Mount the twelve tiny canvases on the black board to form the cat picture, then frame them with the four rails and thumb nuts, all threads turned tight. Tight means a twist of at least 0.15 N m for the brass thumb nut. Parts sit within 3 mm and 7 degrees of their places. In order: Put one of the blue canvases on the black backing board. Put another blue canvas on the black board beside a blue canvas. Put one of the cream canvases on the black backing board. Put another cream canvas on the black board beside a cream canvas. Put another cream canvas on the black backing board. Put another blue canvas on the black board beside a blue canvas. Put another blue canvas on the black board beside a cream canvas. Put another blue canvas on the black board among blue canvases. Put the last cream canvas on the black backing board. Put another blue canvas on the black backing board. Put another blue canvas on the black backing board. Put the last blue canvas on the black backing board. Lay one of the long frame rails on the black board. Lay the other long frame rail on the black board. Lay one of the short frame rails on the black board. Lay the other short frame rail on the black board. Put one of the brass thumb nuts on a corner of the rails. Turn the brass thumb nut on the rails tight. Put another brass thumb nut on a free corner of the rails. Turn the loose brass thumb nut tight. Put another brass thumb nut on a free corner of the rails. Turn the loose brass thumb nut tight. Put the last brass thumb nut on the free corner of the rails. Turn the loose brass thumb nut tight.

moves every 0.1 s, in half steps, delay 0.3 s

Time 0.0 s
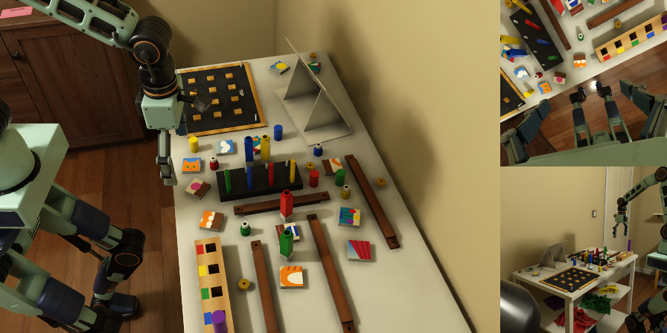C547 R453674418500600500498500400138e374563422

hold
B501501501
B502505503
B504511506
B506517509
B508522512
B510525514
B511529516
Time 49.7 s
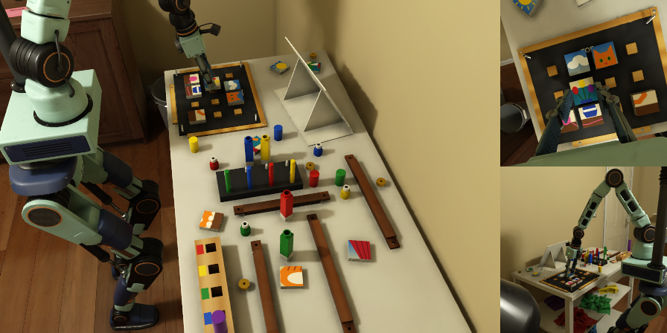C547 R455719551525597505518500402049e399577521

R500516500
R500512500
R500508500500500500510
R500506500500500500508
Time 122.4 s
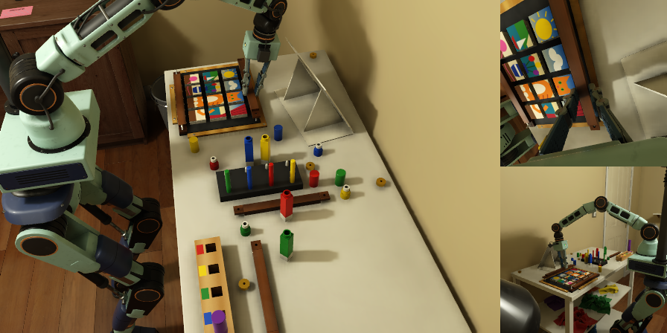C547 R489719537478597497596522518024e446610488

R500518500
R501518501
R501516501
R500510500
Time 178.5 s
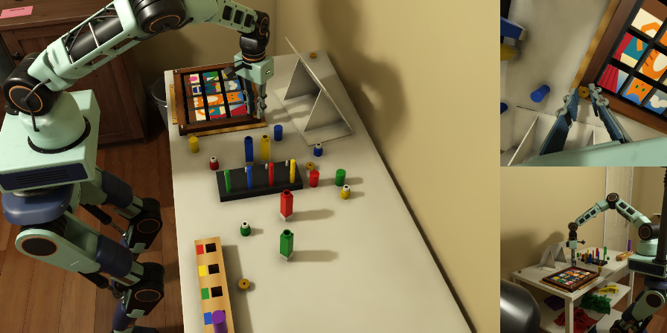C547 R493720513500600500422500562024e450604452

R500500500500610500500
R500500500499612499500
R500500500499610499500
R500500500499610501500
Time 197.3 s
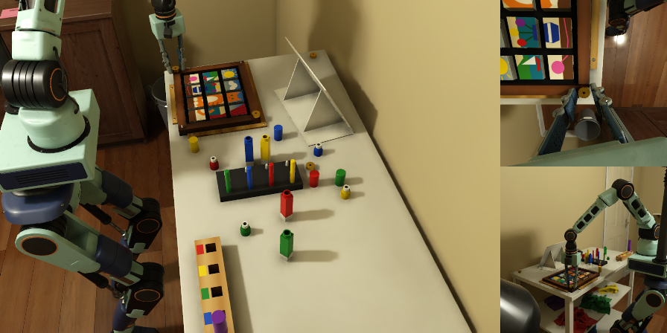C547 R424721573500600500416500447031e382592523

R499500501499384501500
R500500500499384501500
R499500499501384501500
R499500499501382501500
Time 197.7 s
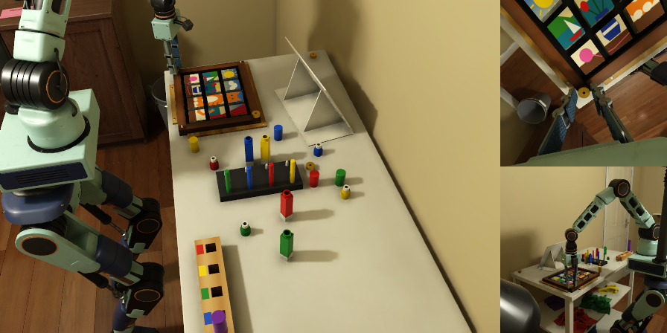C547 R424720573500600500489500401031e390590519

R501500499500384500500
R501502501500384500500
R500502500499382501500
R500500500499384501500
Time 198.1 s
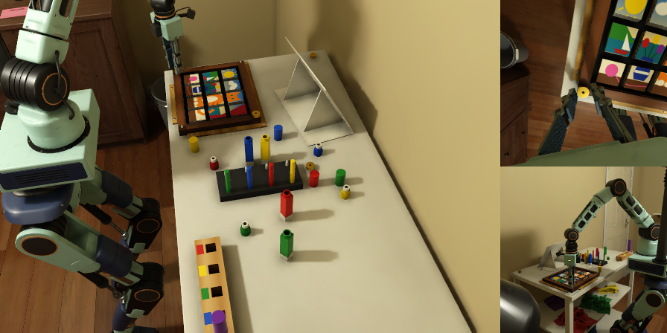C547 R424720573500600500570500429031e399589515

R500500500500384500500e530504485
R499500499500384500500
R499500499499384501500
R500500500499384501500
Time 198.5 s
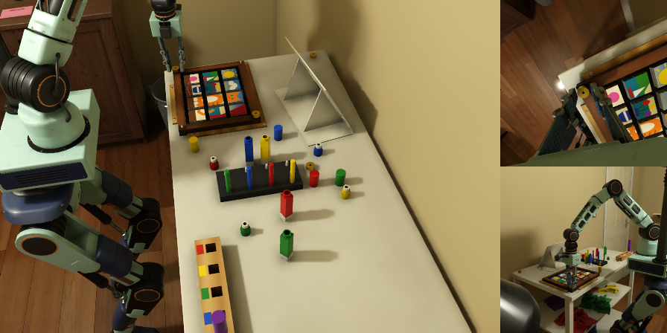C547 R424720573500600500599500510032e407590512

R501500501501384501500
R500502500501382501500
R500502500500384500500
R499500501500382500500
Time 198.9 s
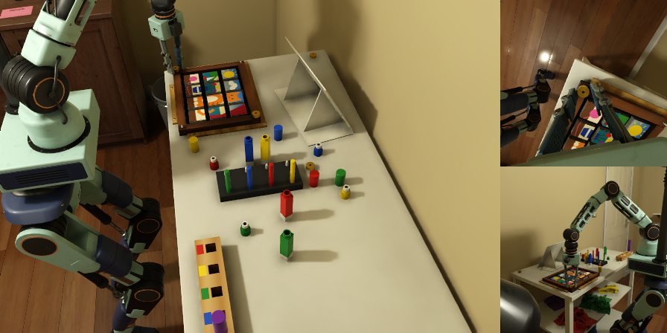C547 R424720573501600500555500584031e414592509

R499500499499384501500
R500500500499382501500
R500502500501382501500
R500500500501384501500
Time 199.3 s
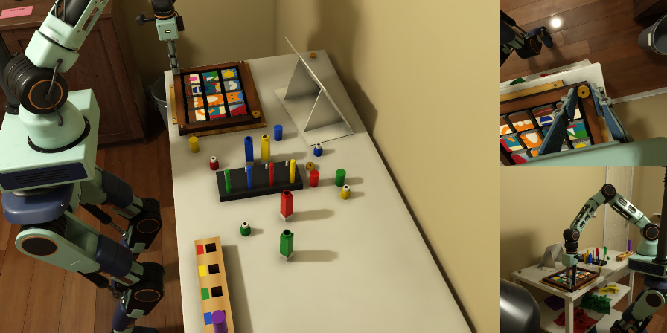C547 R424720573501600500470500595032e423595505

R500500500500384500500
R500500500500392500477
R500502500500428500500
R500500500500468500500
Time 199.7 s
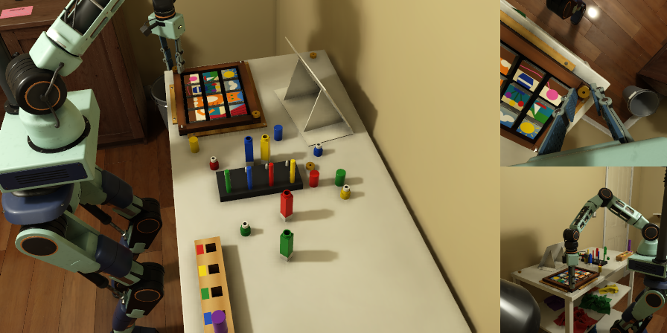C547 R424720573500600500407500536031e431600501

R500500500499490501500
R500500500
R500500500500500500500
hold
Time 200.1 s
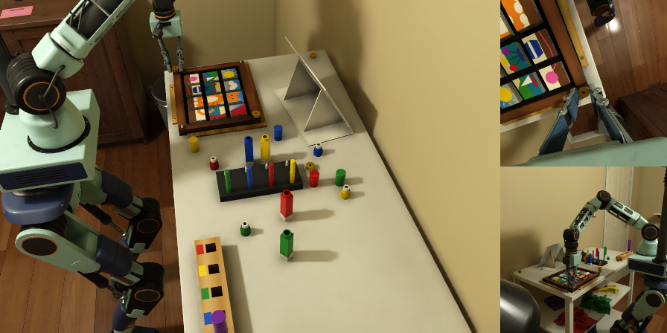C547 R424720573500600500400500491024e435604500

hold
hold
R500500500500550500500
R500500500500600500500
R500502500500618500500
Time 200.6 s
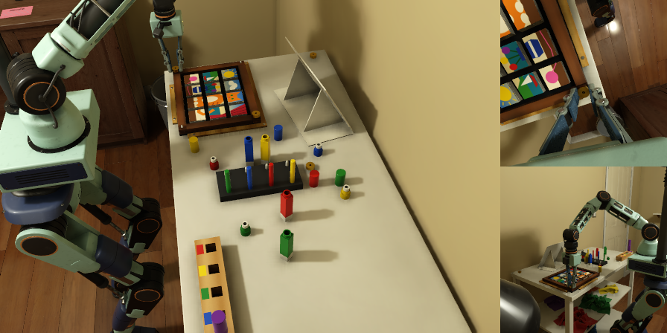C547 R424720573500600500400500490023e435604500

R500502500501616499500
R500502500500618497500
R500500500499618499500
R500500500499616499500
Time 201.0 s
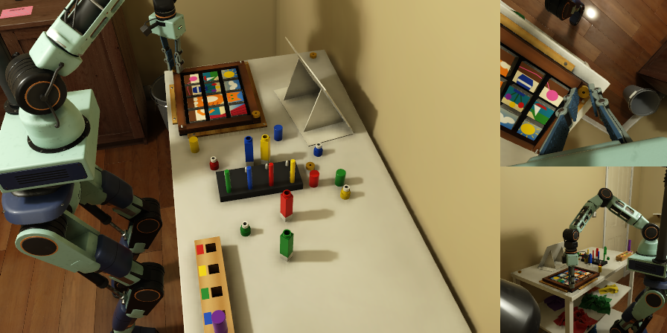C547 R424721573499600500418499557023e431600501

R500500500500618500500
R500500500500618500500
R500500500499618499500
R500500500499616499500
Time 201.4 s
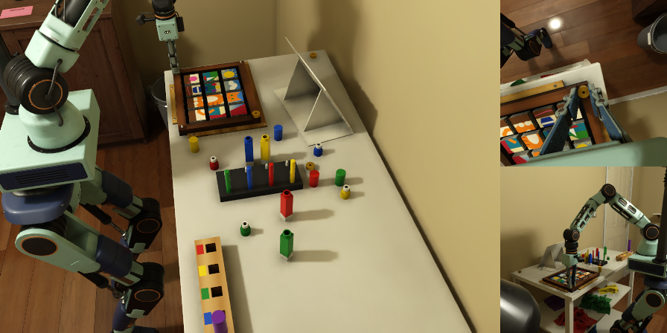C547 R424721573500600501493499600023e423595505

R500500500499618499500
R500500500500618500500
R501500499500618500500
R501500499499618499500
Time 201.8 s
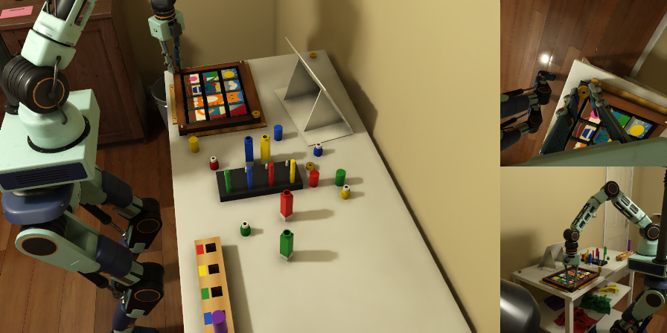C547 R424721573500600500574500568022e415592508

R500500500499618499500e456496520
R500500500499618499500
R501500499499618499500
R501500499499618499500
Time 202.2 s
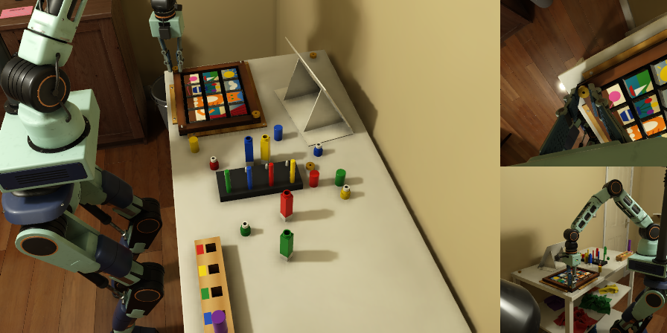C547 R424721573500600500599500485022e407590512

R501500499499618499500
R501500499499616499500
R501500499499618499500
R501500499499618499500
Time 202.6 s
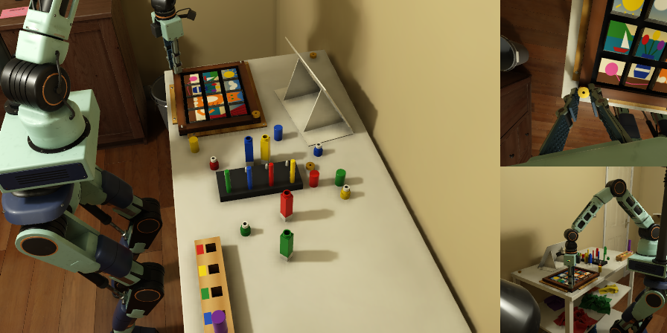C547 R424721573499600500550500413022e398590516

R500500500499618499500
R501500501499618499500
R503500500499618499500
R503500500499618499500
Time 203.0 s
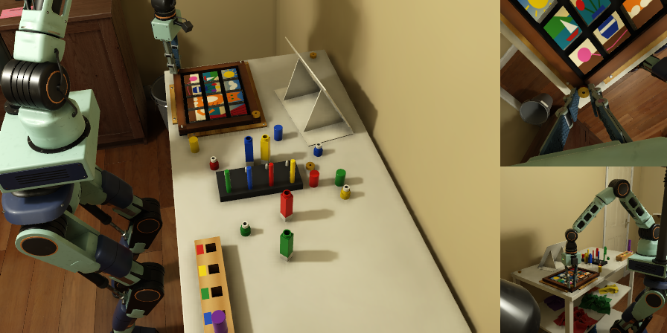C547 R424721573499600501464500407022e391590519

R500500500499618499500
R500500500500618500500
R500500500500610500500e460518519
R500500500499574499500
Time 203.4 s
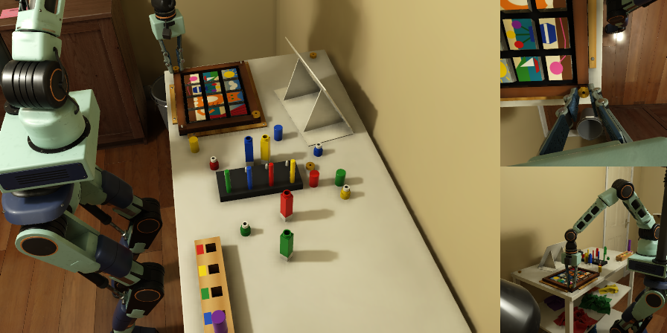C547 R424721573500600501404500471022e382592522

R500500500499532499510
R500500500500506500509
R500500500500488500500
R500500500500446500500
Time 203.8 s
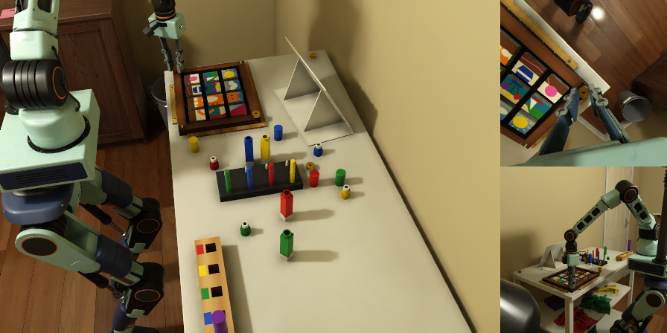C547 R424721573500600500407500536022e375595526

R500500500500404500500
R501498499500384500500
R500498500500382500500
R500500500500384500500
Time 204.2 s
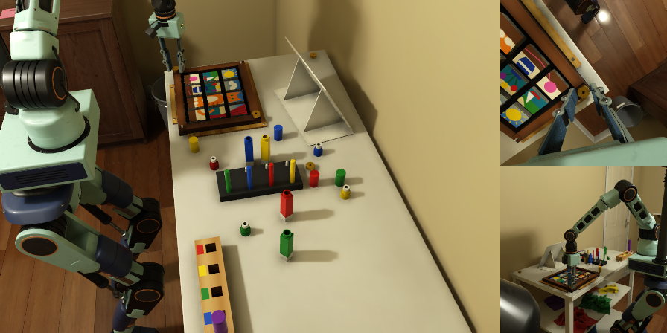C547 R424721573500600501401500511031e376595525

R500500500500382500500
R500500500500384500500
R500500500500384500500
R500500500499384501500
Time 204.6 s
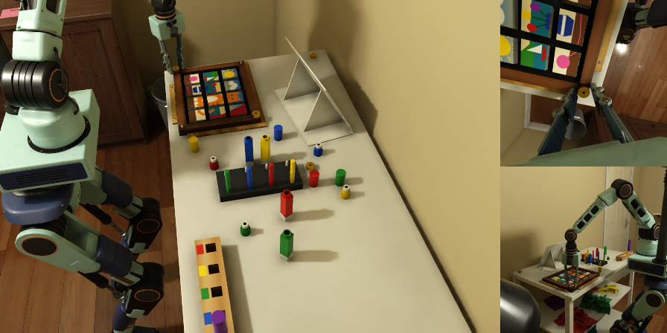C547 R424721573500600500430500429031e384591522

R499500499499384501500
R500500500500384500500
R500500500501382501500
R500500500500384503500
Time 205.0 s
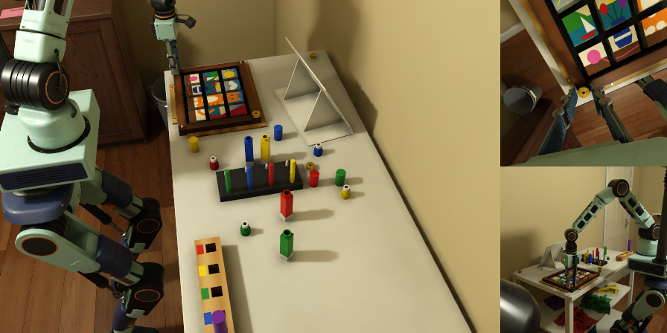C547 R424721573500600500511500401031e392590518

R500500500499384501500
R500500500500384500500
R499500499500384500500
R499500499500382500500e530504485
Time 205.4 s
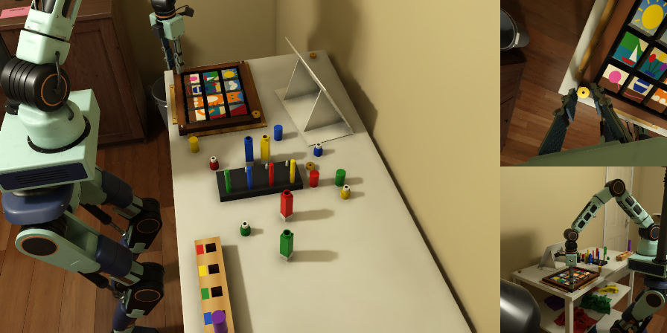C547 R424721573500600500584500446031e401589515

R500500500500384500500
R500500500499382501500
R500500500499382501500
R500500500501384501500
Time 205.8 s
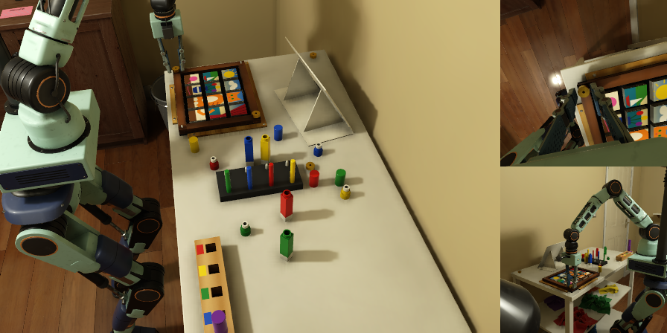C547 R424720573501600500595499531031e408590511

R499500499501384501500
R500500500500384500500
R500500500500384500500
R500500500499382501500
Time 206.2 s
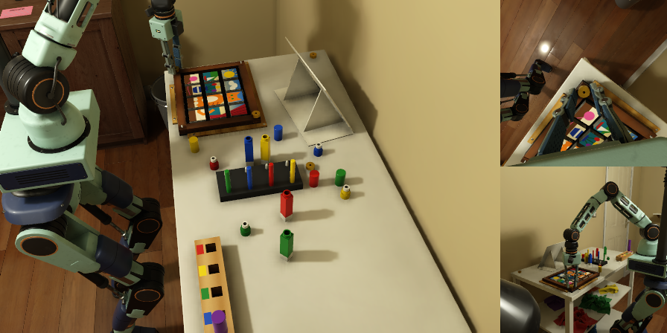C547 R424720573500600500535500594031e417592508

R500500500499382501500
R500500500501384501500
R500500500501384501500
R500500500500384500500
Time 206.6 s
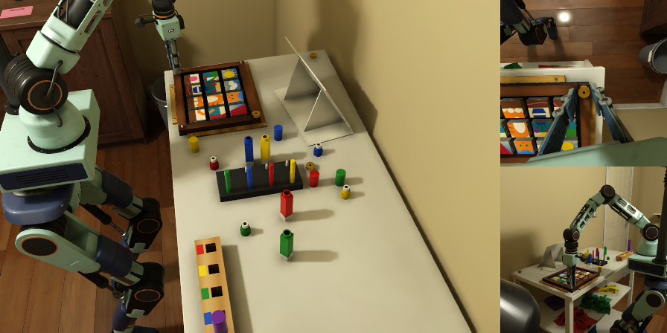C547 R424720573500600500449500586031e425596504

R499500501500390500477
R500500500500426500500
R500500500500466500500
R499500501500488500500
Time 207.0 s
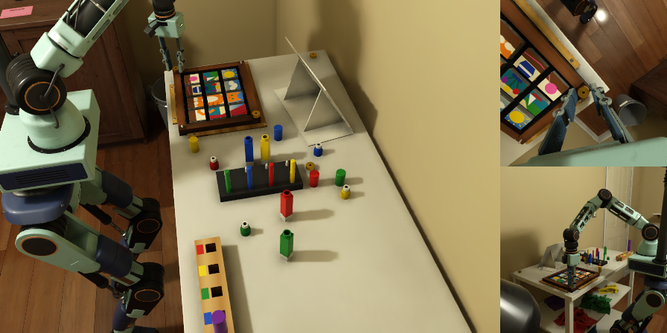C547 R424720573500600500401500516031e433601500

hold
hold
R500500500500550500500
R500500500500600500500
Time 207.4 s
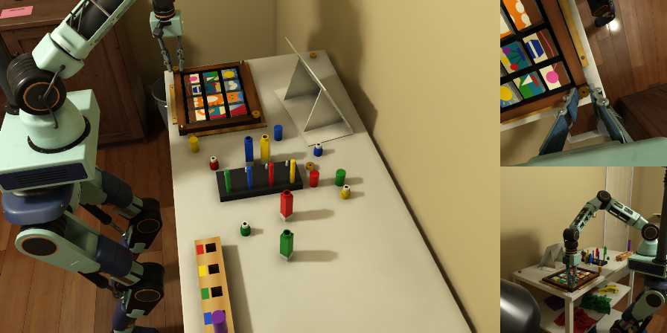C547 R424720573500600500400500490024e435604499

R500500500500616500500
R500500500500616500500
R500500500500618500500
R500500500500618500500
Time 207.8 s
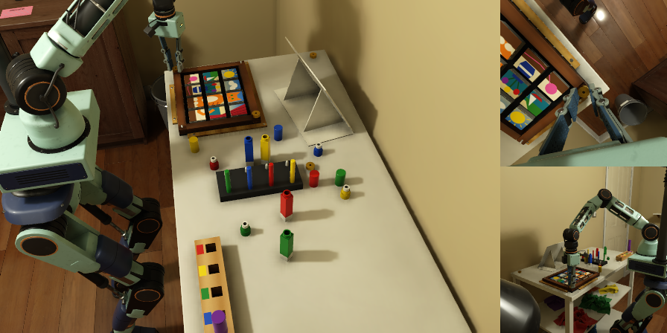C547 R424720573500600500407500537024e433601501

R500500500500618500500
R500500500499618499500
R500500500499618499500
R500500500499620499500
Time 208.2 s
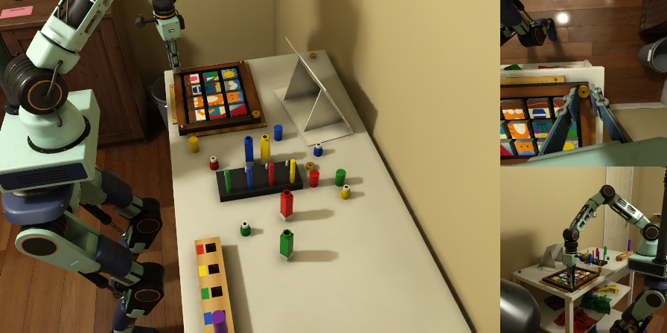C547 R424720573500600500471500596024e425596504

R500500500499618499500
R500500500499618499500
R501500499499618499500
R501500499499618499500
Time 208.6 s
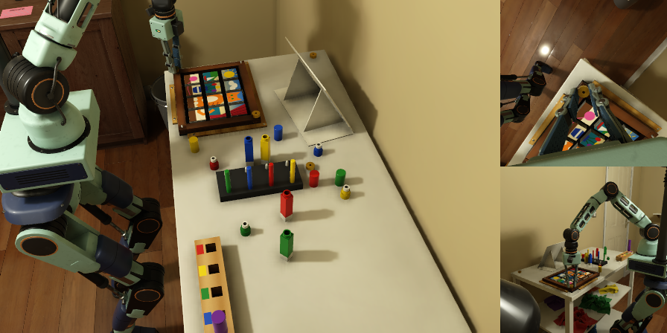C547 R424720573500600501557500582024e417592507

R501500499499618499500
R501500499499618499500e456494520
R501500499499616499500
R501500499499616499500
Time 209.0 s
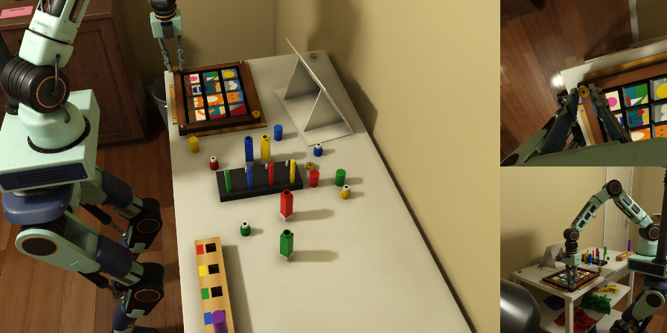C547 R424720573500600500600500506024e409590511

R500500500499616499500
R500500500499618499500
R500500500499618499500
R500500500499618499500
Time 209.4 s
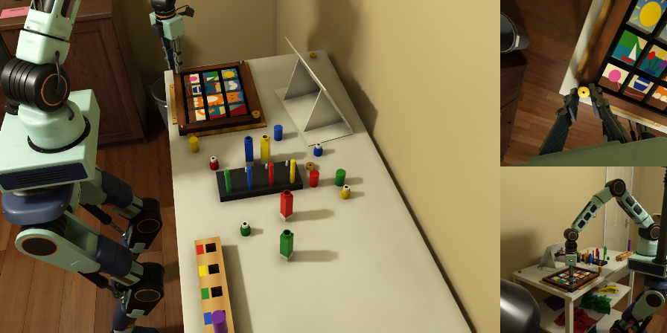C547 R424720573500600500568500426024e400589515

R500500500499616499500
R500500500499618499500
R500500500499618499500
R500500500499616499500
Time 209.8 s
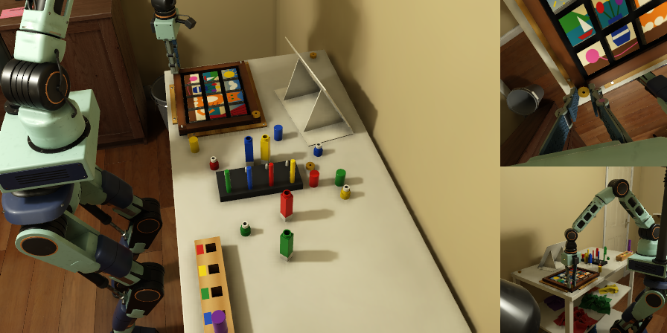C547 R424720573499600500485500401024e393590518

R500500500499616499500
R500500500500618500500
R501500501500618500500
R501500501500610500500
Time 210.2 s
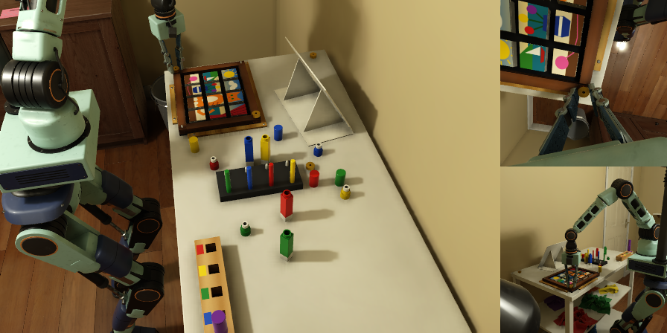C547 R424721573500600501413500450024e384591521

R501500501500574500500
R501500501500532500510
R501500501500506500507
R501500499500486500500
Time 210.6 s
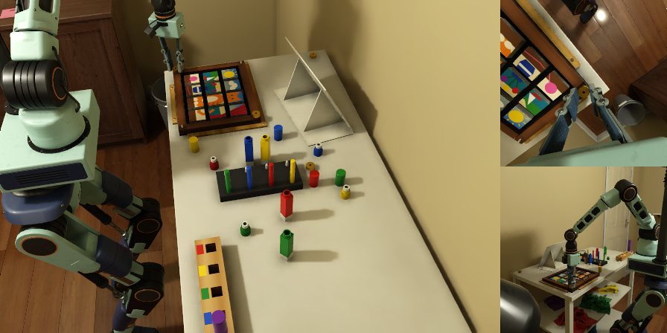C547 R424721573500600501405500531024e376594525

R500500497500446500500e510496496
R499500499500404500500
R499500501500386500500
R500500500500384500500
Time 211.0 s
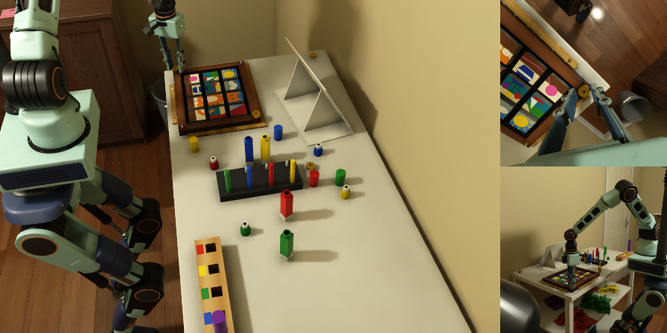C547 R424721573500600501404500529031e376595525

R500500500500384500500
R500500500499382501500
R500500500499382501500
R500500500500384500500
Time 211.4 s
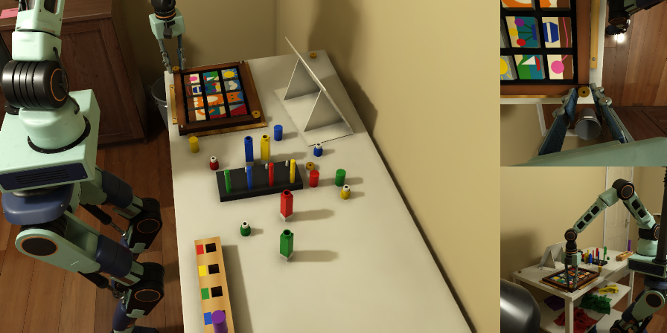C547 R424721573500600501415500447031e382592523

R500498500500384500500
R500500497500384500500
R500500500501384501500
R500500500500384503500
